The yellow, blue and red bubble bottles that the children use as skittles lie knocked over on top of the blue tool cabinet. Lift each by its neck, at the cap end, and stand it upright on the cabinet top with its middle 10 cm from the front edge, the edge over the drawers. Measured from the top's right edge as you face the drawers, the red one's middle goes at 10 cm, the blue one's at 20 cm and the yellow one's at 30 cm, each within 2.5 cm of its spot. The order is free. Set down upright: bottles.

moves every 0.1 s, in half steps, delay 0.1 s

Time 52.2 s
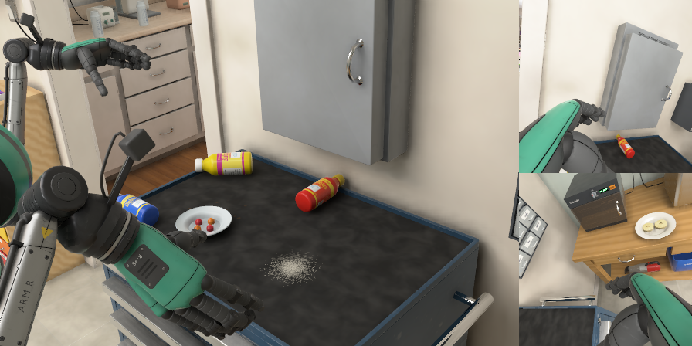C527 R483606392546558567555541427096t515488623i521606624m504606625r487607622l472604602e428609307 L424586537572553456435532432096t515512623i521394624m504394625r487393622l472396602e354648518

hold
R500504500e505514504 L500504500e506506501
R502518501e512544514 L502516501e519520502
R503536499e519574521 L504532500e529538504
R504550500e522592525 L504546500e532552503
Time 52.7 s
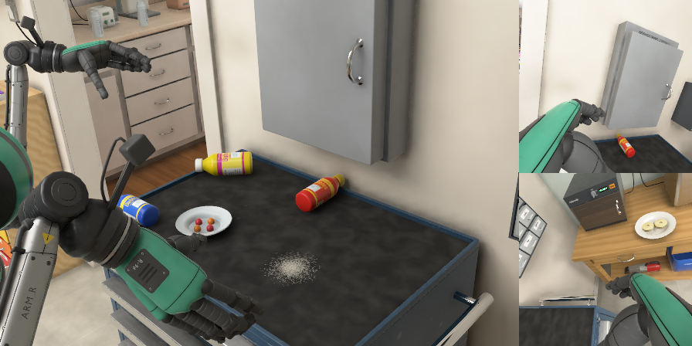C527 R483609392546558567555541427096t515488623i521606624m504606625r487607622l472604602e429613308 L424588537572553456435532432096t515512623i521394624m504394625r487393622l472396602e355650518

R504560500499500502500e521598527 L504558500499500502500e531560498
R502558501e518592525 L502558501e528558497
R500550500e517580521 L500550500e522550499
R498544499e517574521 L498544499e521546502
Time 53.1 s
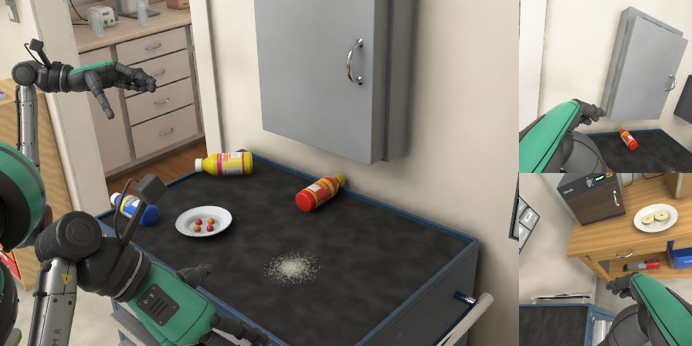C527 R484621391545558567555541427096t515488623i521606624m504606625r487607622l472604602e433632313 L425600537572553456434532431096t515512623i521394624m504394625r487393622l472396602e361662518

R500540500e519570521 L498540499e522542505
R500542500e518568519 L500540500e522544505
R500540500e519554511 L500540500e522544505
R497536501e518538499 L498538499e523542508
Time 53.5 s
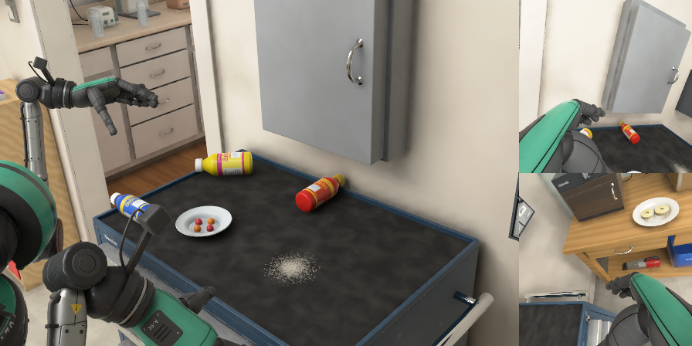C527 R484630391546558567555541427096t515488623i521606624m504606625r487607622l472604602e436647317 L425609537572553456435532431096t515512623i521394624m504394625r487393622l472396602e366671518

R497526501501500498500e521526496 L496528500e525536513
R496510500e519512497 L496514500501500498500e522520514
L496502498e514508508
hold
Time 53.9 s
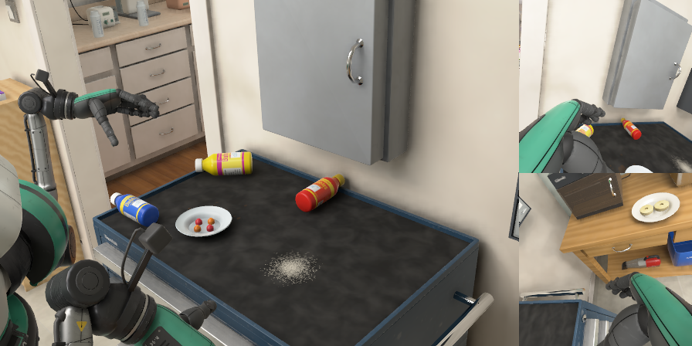C527 R483634391546558567555541427096t515488623i521606624m504606625r487607622l472604602e440653316 L425614537573553456435532431096t515512623i521394624m504394625r487393622l472396602e370679520

hold
hold
L502502501
Lm500503500
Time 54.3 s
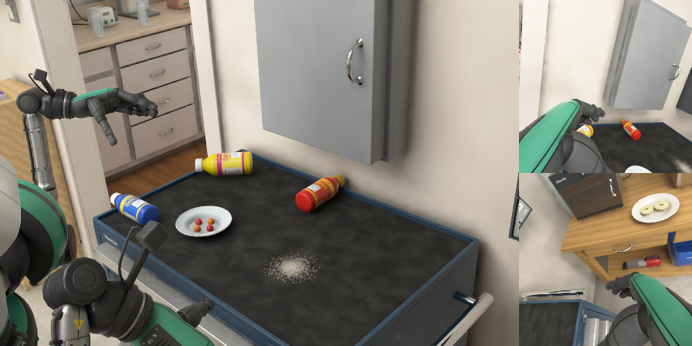C527 R483633392546558567555541427096t515488623i521606624m504606625r487607622l472604602e440652316 L424613537573553456435532431096t515512623i521394624m504394625r487393622l472396602e371678520

Li498500500m500520498r500513502l500503502
Li496500500m500547483r501546492l502524507
Li495500500m502556459r502561468l506556494
Lm502539454r502549450l507561465
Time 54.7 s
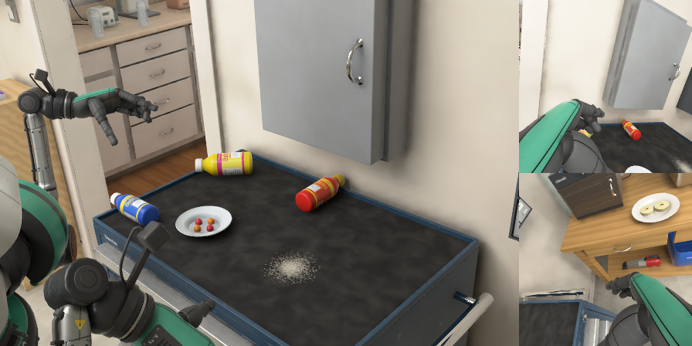C527 R483634392546558567555541427096t515488623i521606624m504606625r487607622l472604602e440653316 L424613537573553456435532431084t515512623i518395624m504430616r488426620l473411608e371678520

Li498500500m502515467r502521458l504538454
Ll501509465
Ll500500488
Lt500499500i500501500r500500494l501499495
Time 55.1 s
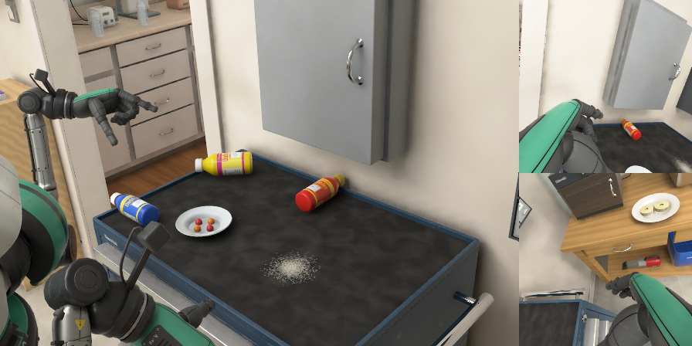C527 R483634392546558567555541427096t515488623i521606624m504606625r487607622l472604602e440653316 L424613537573553456435532431071t515512623i516395624m506456575r490460571l478462563e371678520

L485506494502498505500t500494501i500507501e479498498
L464514482503496514500t500489501i500511501e449494491
L442528473505494524500t500485501i500514501e419492480
L427538468507492529500t500487500i500514500e399490465
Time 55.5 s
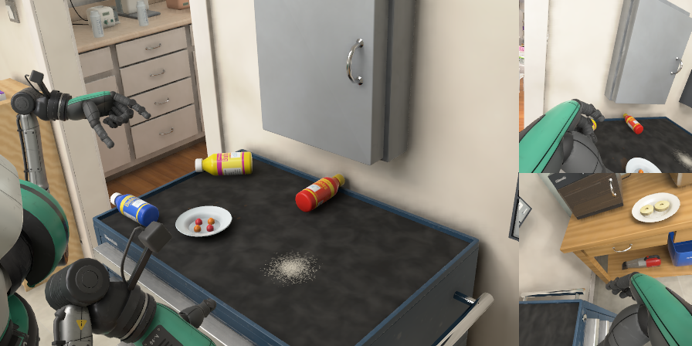C527 R483634392546558567555541427096t515488623i521606624m504606625r487607622l472604602e441653316 L420615535570558458434529431058t515504624i516404625m506456574r490460566l479461560e366678519

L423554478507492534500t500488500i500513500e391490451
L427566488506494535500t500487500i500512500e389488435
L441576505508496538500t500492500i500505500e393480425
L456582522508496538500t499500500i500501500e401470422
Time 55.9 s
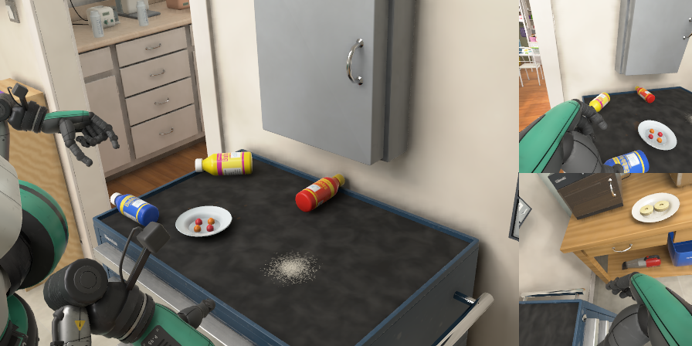C527 R483634391546558567555541427096t515488623i521606624m504606625r487607622l472604602e441653316 L404628532557575465433517428034t515488624i516421625m506456574r490460566l479461560e345676510

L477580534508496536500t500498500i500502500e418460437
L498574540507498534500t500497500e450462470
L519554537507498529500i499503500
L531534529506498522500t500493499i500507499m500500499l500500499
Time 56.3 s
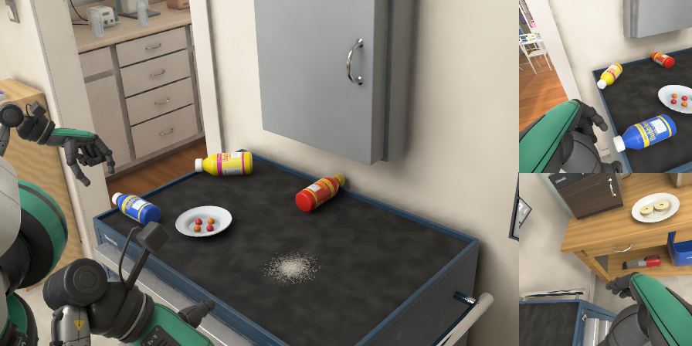C527 R483634391546558567555541427096t515488623i521606624m504606625r487607622l472604602e440653316 L400644539537588470431504427030t515485624i516423625m506456574r490460566l479461560e329670498

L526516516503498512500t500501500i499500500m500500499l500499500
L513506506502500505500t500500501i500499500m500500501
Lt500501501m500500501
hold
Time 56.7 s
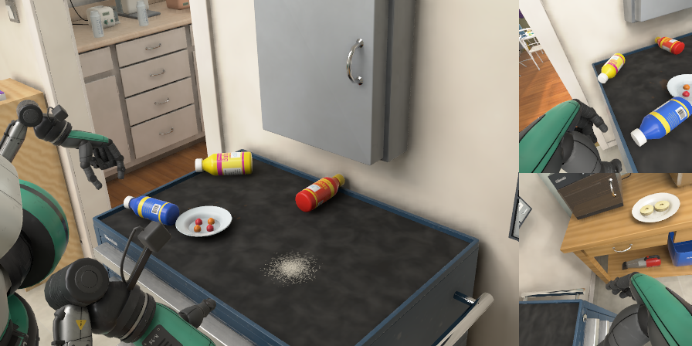C527 R483634392546558567555541427096t515488623i521606624m504606625r487607622l472604602e441653316 L404648542530591472432499427028t515483624i515424625m506456574r490460566l479461560e328666501

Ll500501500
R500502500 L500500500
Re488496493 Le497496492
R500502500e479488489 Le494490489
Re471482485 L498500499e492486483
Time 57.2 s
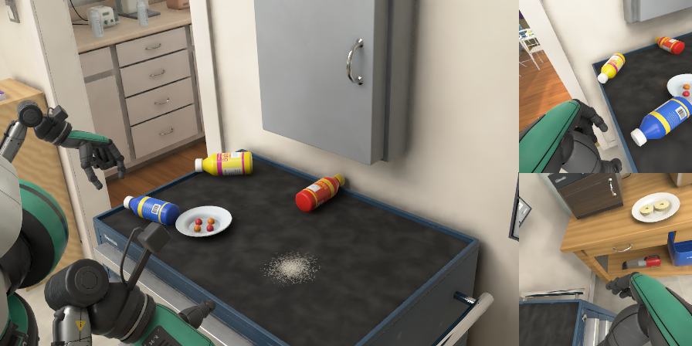C527 R483634392546558567555541427096t515488623i521606624m504606625r487607622l472604602e440653316 L404648542529591472432500427027t515483625i515424625m506456575r490460566l478461560e328666501

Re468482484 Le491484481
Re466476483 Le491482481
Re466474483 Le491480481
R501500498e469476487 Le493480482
